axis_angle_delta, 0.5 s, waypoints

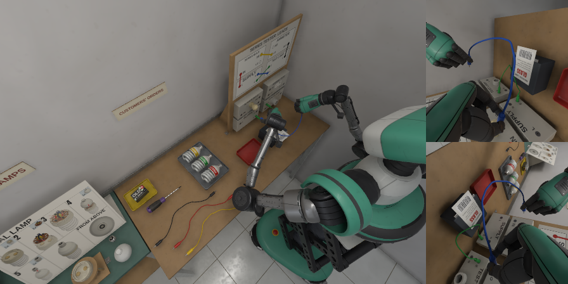R 502 -108 230, 70 -16 -69, 1 98 -21, 2, tips 16 34 124, 17 56 126, 6 45 63, -10 43 56, -22 42 51. L 508 98 228, 70 18 -69, -5 98 21, 1, tips 12 -35 125, 17 -58 126, 6 -44 65, -10 -43 57, -22 -41 52. Base. Camera 8 592 1053, 51 -21 -84, -44 -90 -4

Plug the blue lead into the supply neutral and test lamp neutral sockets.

right position: 5.0 -3.3 -3.2; rotation: 0.00 0.36 0.93 7.3; gripper: 0.0; thumb: 0.2 1.3 -0.4; index: 0.2 -1.5 -0.6; middle: 0.0 0.0 0.0; ring: 0.0 0.0 0.0; little: 0.1 -0.1 0.1
left position: 6.0 -7.4 -8.0; rotation: 0.07 -0.11 0.99 9.3; gripper: 0.0; thumb: 0.3 -1.3 -0.5; index: 0.1 1.2 -0.4; middle: 0.0 0.0 -0.1; ring: 0.0 0.0 -0.1; little: 0.1 -0.1 -0.1
base: 0.0 0.0 0.0
